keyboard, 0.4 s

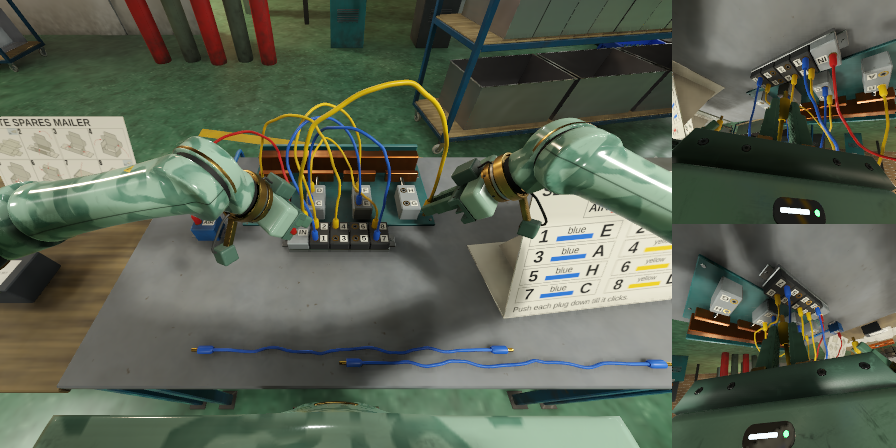R 183 364 333, -48 81 34, -58 0 -82, 14. L -65 363 302, 41 81 42, -71 -1 71, 14. Base. Head 0 52. Camera 572, 0 78 62, 100 0 0

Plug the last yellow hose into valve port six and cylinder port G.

R> d1 f1 w3 e1 x14 L> d5 f2 x14
